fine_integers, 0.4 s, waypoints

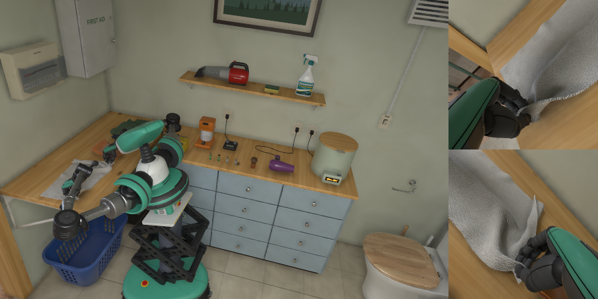R 460 -169 892, 1 0 -100, 96 29 1, 0, tips 17 43 122, 22 59 125, 4 57 124, -12 54 121, -28 57 109. L 432 178 903, -5 0 -100, -100 3 5, 0, tips 16 -46 123, 22 -58 126, 4 -53 124, -13 -50 122, -27 -52 109. Base. Camera -555 1167 2011, 18 -83 -52, -96 -28 10
45976,-16877,89196,18657,25214,119,12,1657,4298,12189,2152,5890,12509,439,5730,12441,-1246,5411,12135,-2751,5651,10943,43193,17791,90346,21641,-22288,-549,0,1644,-4604,12276,2207,-5790,12615,380,-5301,12446,-1270,-4970,12187,-2740,-5167,10949,0,0,0

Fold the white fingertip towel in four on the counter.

47572,-16983,94290,19306,24770,83,0,1751,5905,11491,2052,4590,12009,401,5271,12222,-1246,5311,12135,-2751,5551,10943,44399,18057,94673,22145,-22259,40,0,1801,-6557,11338,1992,-4260,11961,490,-4790,12196,-1271,-4966,12189,-2741,-5164,10950,0,8,-1
